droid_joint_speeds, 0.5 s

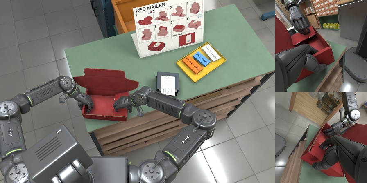R joints 74 51 -96 108 95 -43 -34, 442 -107 67, -1 0 -100, 13 99 0, 53, tips 13 7 104, 18 72 105, 3 75 105, -10 72 102, -23 72 92. L joints 73 33 -99 75 124 -64 -62, 461 97 23, -33 5 -94, 10 100 2, 9, tips 12 -29 105, 18 -50 105, 3 -50 105, -10 -50 102, -23 -52 92. Torso joints 806. Base. Camera -29 -146 1246, 44 -3 -90, -1 -100 2

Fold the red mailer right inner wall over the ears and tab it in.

[-0.04, -0.06, -0.07, -0.09, 0.02, 0.05, -0.08, 0.46, 0.000, 0.012, 0.000, 0.000, 0.000, -0.001, 0.000, 0.000, -0.001, -0.001, -0.015, 0.000, 0.000, -0.011, 0.000, 0.00, 0.00, 0.00, 0.00, 0.00, 0.00, 0.00, 0.92, 0.000, 0.000, 0.000, 0.000, 0.000, 0.000, 0.000, 0.000, 0.000, 0.000, 0.000, 0.000, 0.000, 0.000, 0.000, 0.000, 0.000, 0.000, 0.000]
